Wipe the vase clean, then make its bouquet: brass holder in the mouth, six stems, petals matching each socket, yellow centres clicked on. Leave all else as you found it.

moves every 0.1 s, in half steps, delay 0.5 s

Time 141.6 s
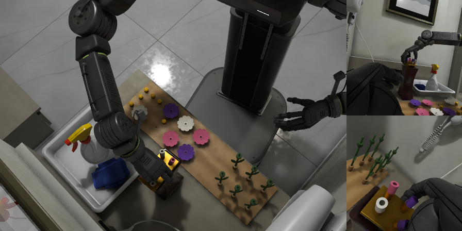C568 R478744306502600502577500436052t512508604i520572606m505573605r491536547l481536543e441693390 L567750350418547533553540575081t513511603i517411604m503410606r489410602l476412586e632706415

R500498500
hold
hold
hold
Rt504529495i498484498
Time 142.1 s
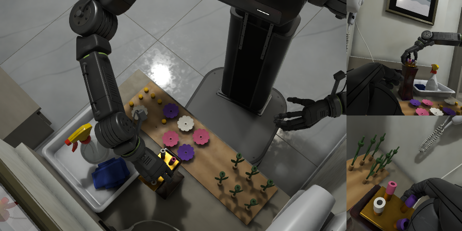C568 R478744306502600502577500436052t512507604i520572606m505572605r491536547l481536543e441693390 L567750350418547533553540575081t513511603i517411604m503410606r489410602l476412586e632706415

R500496502
R500490502
R500484502
R500480502
R502482502t501529494
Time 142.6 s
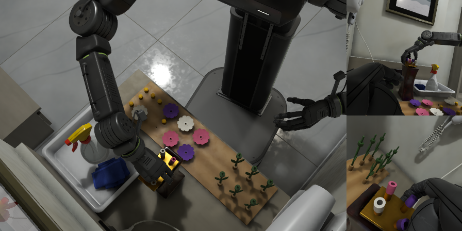C568 R478744306502600502577500436052t512507604i520572606m505572605r491536547l481536543e441693390 L567750350418547533553540575081t513511603i517411604m503410606r489410602l476412586e632706415

hold
hold
R500496502t500529494
hold
hold
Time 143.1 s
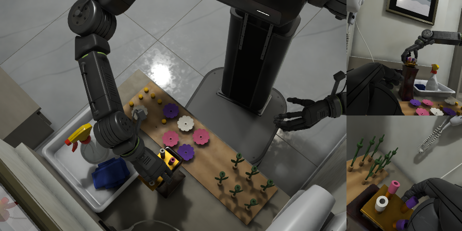C568 R478742306502600502577500436052t515507605i519572605m505572605r491536547l481536543e440692390 L567750350418547533553540575081t513511603i517411604m503410606r489410602l476412586e632706415

R502480506
R507468512498500500500
R513468519
R515482525496498500500
R513506521
